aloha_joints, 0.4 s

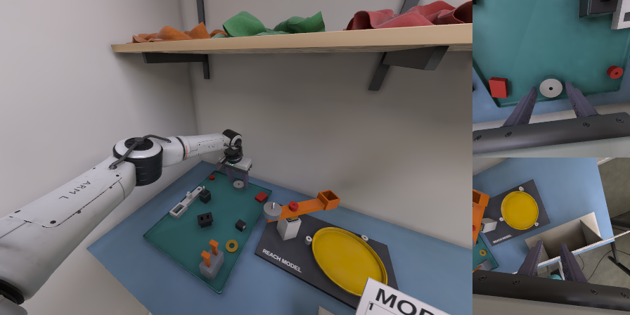R joints 142 64 -108 114 -57 108 -87, 334 -299 323, 0 0 -100, -65 -76 1, 40. L joints 87 16 -105 42 -84 64 15, 690 198 33, 24 -4 -97, 18 98 1, 66. Torso joints 339. Base. Camera 155 29 529, 80 27 -54, 32 -95 0
[1.526, 0.288, -1.835, 0.726, -1.462, 1.120, 0.264, 0.52, 2.481, 1.114, -1.879, 1.998, -0.994, 1.883, -1.527, 0.31, 0.339, 0.000, 0.000, 0.000]

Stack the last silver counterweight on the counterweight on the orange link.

[1.509, 0.283, -1.836, 0.716, -1.466, 1.103, 0.260, 0.21, 2.481, 1.114, -1.879, 1.998, -0.994, 1.883, -1.527, 0.32, 0.339, 0.000, 0.000, 0.000]
